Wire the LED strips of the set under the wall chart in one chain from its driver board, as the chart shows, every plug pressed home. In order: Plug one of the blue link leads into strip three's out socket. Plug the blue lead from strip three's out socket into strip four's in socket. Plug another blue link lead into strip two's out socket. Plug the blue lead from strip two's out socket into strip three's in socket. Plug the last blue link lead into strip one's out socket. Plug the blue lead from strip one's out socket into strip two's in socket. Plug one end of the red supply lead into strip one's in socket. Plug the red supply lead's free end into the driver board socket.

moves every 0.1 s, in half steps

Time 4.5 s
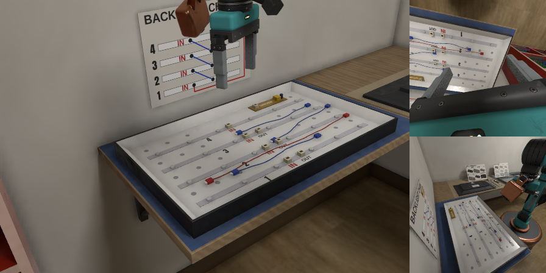C528 R511561425500600500447500415110

R502498499
E507503
E525512
E552526
E583541
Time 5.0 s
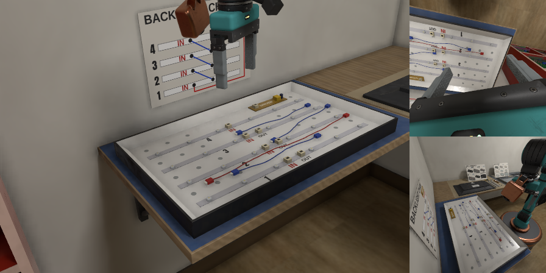C528 R511561425500600500447500415110

E613556
E638568
E658578
E670584
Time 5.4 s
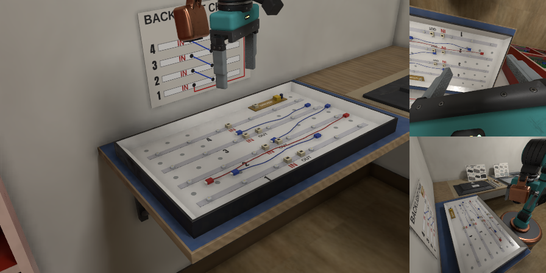C528 R511561425500600500447500415110

E675586
E672585
E661580
E643571
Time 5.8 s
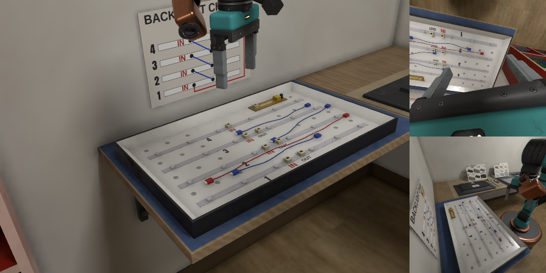C528 R511561425500600500447500415110

E619559
E589544
E556527
hold
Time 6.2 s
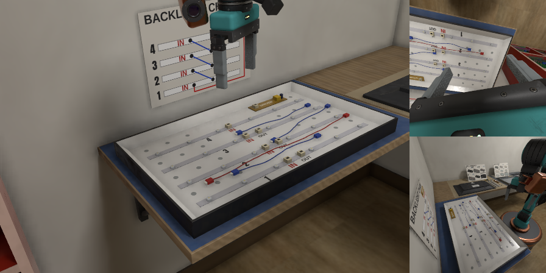C528 R511561425500600500447500415110

hold
hold
hold
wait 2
R504512514496514505460
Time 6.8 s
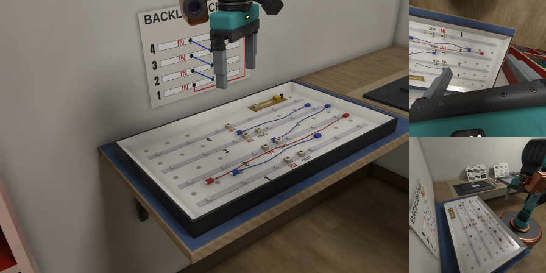C528 R511561425500600500447500415110

R505528530492528510460
R508542545490540514460
R506544546488542515460
R506542544487542513469
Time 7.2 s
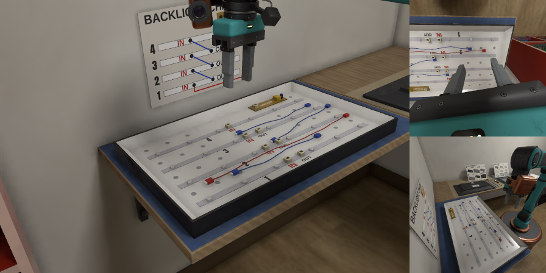C528 R512567432493600495431491428041

R505540544486540511500
R505542545485540511500
R506540547485540510500
R507540546485540511500
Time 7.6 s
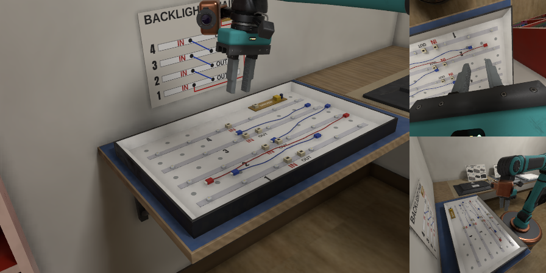C528 R512575441484598488416480449031

R506540546483540511500
R506542545482538509500
R504540548481538508500
R505538546480538507500
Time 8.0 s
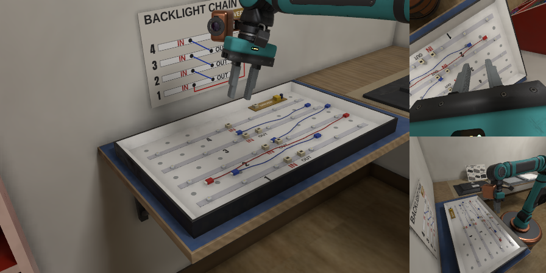C528 R513583449474595482408470474031

R504538546480538507500
R505540546480538507500
R505540546478538507500
R506540546477538506500
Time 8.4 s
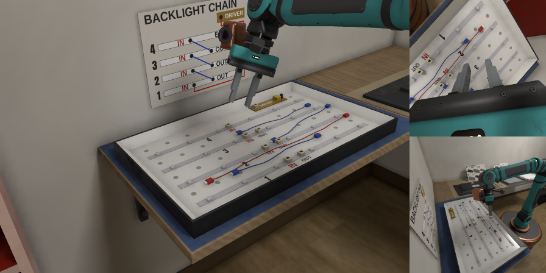C528 R514590458465591477407465501031

R505538547475536504500
R505538547475536505500
R505540550474534503500
R506538549474534503500
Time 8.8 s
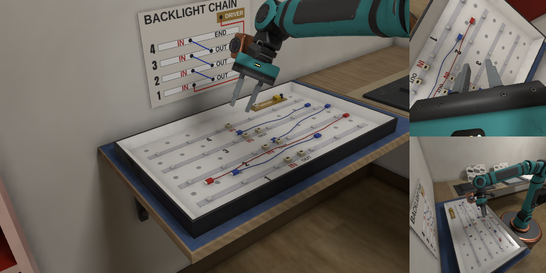C528 R515598467457586472411464528031

R504540549473534502500
R505538547471534503500
R506538547470534502500
R506538550470532502500
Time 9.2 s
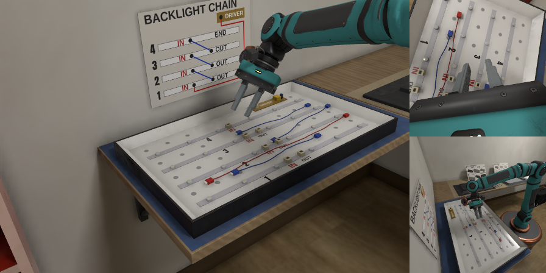C528 R516605477449579466420471552031

R506540550470532502500
R507540550469530501500
R506540548467530500500
R505538550466528499500
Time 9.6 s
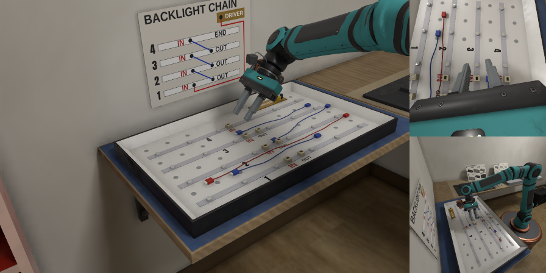C528 R517613486442572462432483572031

R507540548469528499500
R506538541472524499500
R505536531479518498500
R503522517486510500500
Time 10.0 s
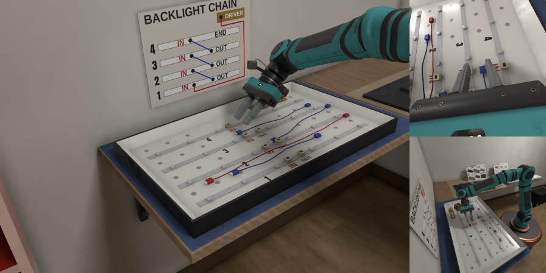C528 R518620494436565459444498583031

R501510507
hold
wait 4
R500496497
R500494494
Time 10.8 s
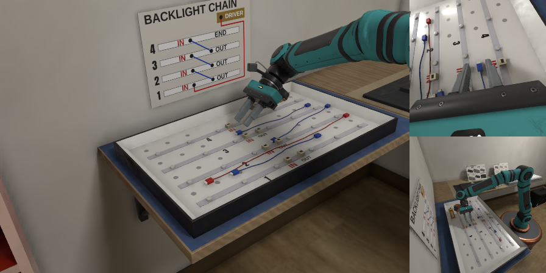C528 R518622495435564458446500584031

hold
hold
hold
R497508497501498499490
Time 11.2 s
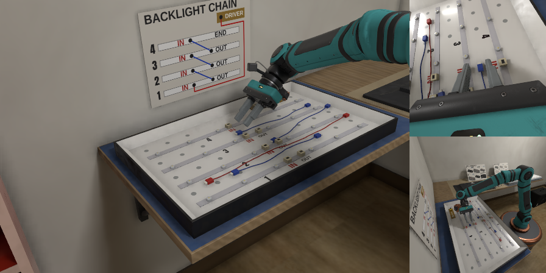C528 R518622495435564458446500584027

R493518496501496499500
R490526496
R492524494500496500500
R495520494
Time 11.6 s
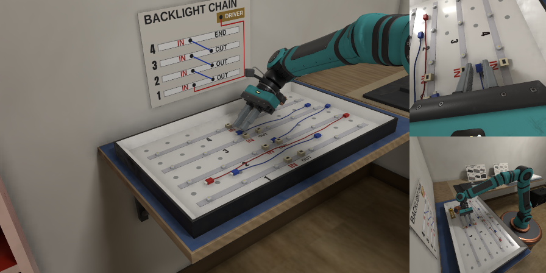C528 R516626495437564457444500583021

R496516496
R497510497
hold
hold
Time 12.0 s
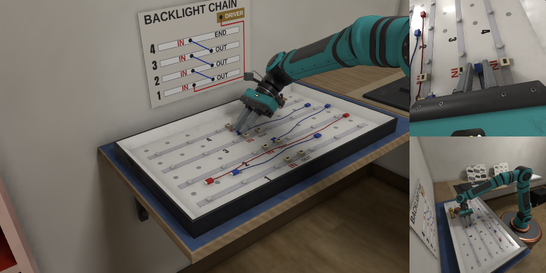C528 R515628494437564457443500582021

R502496496500500500479
hold
hold
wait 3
R503476497508500503500
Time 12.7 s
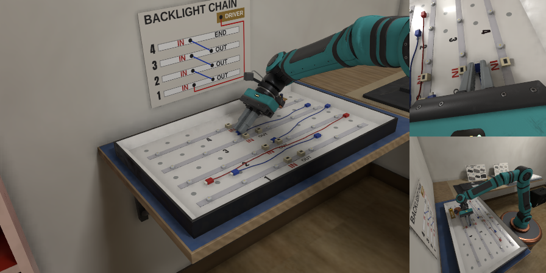C528 R515628494437564456443500582012

R506458497517498509500
R507454496528494512500
R510470496535492516500
R510482496540492516500
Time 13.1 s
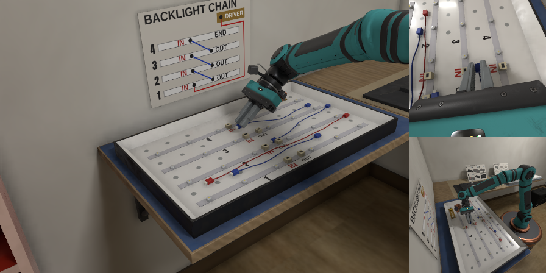C528 R517622494434566464441485579012

R511486497542492516500
R512488494543490514500
R511490495543490512500
R510492495544490510500
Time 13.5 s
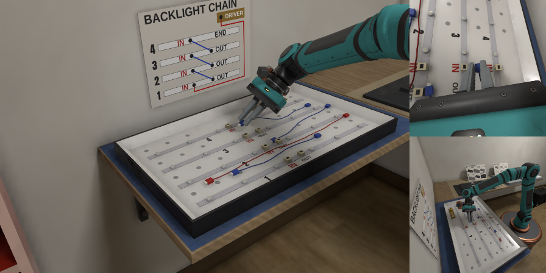C528 R519621494429567477439459568012

R510492494544490507500
R511492496545490505500
R511494496545490502500
R510492497546490502500
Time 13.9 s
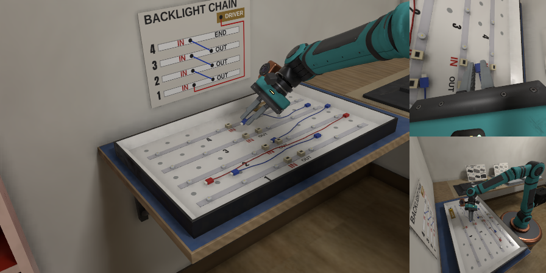C528 R520620493428568489438442553012

R512494495546490499500
R511494496546488497500
R513496496543488493500
R510494499542488492500
